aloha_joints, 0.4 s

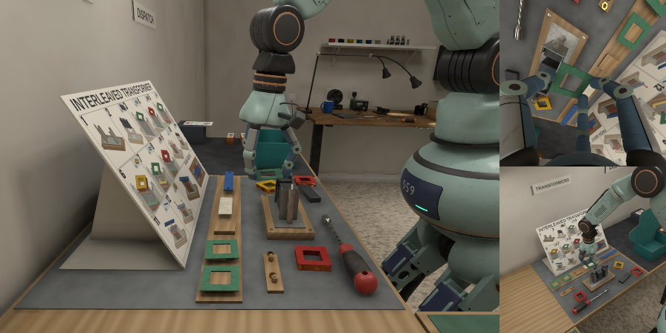R joints -11 27 105 -6 36 21, 477 93 119, 7 -2 -100, 99 -9 7, 48, tips 0 -53 147, 18 11 149, -18 11 149. Torso joints 264. Base. Camera 575 658 311, -13 -94 -31, -99 13 3
[-0.200, 0.467, 1.834, -0.100, 0.630, 0.370, 0.33, 0.000, -0.053, 0.147, 0.018, 0.011, 0.149, -0.018, 0.011, 0.149, 0.264, 0.000, 0.000, 0.000]

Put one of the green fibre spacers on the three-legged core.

[-0.185, 0.421, 2.011, -0.119, 0.492, 0.385, 0.32, 0.000, -0.055, 0.146, 0.016, 0.008, 0.149, -0.017, 0.008, 0.148, 0.264, 0.000, 0.000, 0.000]
